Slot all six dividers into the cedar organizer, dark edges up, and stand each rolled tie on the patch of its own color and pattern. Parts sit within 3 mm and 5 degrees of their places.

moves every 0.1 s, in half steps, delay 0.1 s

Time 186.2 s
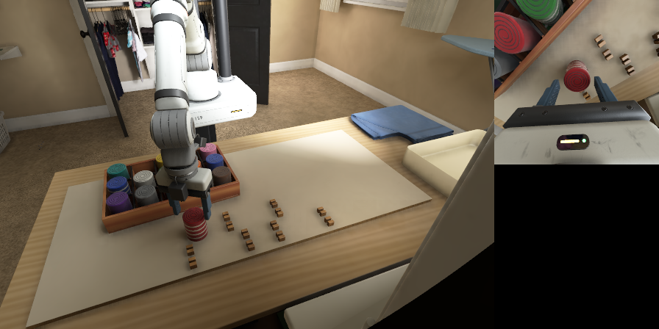C536 R464616362501600501598499478068e458500435

R499522502
R500512500500500500479
hold
R500502500
hold
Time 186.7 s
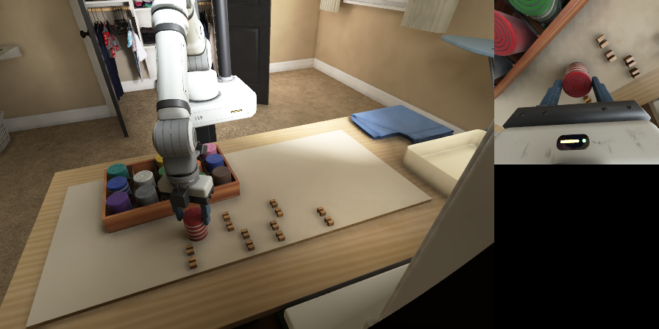C536 R464620362501600501598499478055e458503434

hold
hold
R499502502500500500491
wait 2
R500482500
R497458501
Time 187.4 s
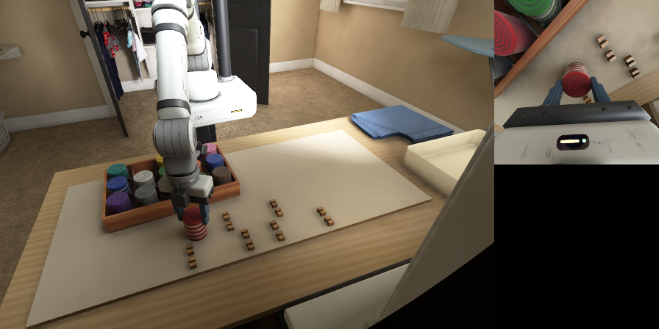C536 R464620362501600501598499478053e458503434

R491426508
R483410520
R467410535
R453422552
R439442564
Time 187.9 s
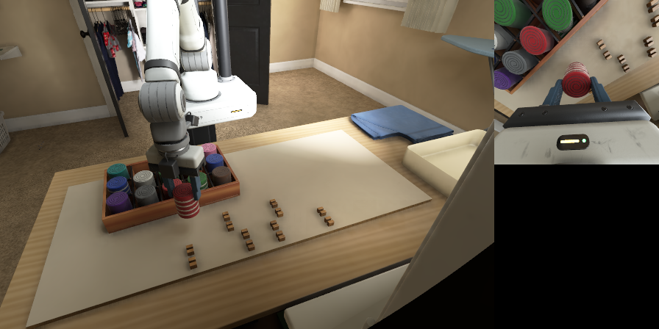C536 R460601367501600501598499478053e456492442

R432458572
R428476577
R427486579
R425492578
R425496578
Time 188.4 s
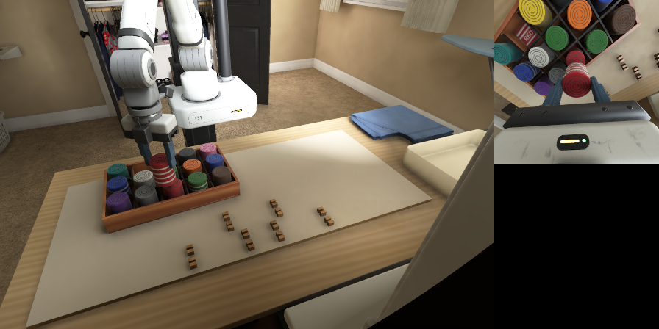C536 R442594386501600500598499478053e448479458

R425498580
R427500581
R427504579
R429514575
R438538566
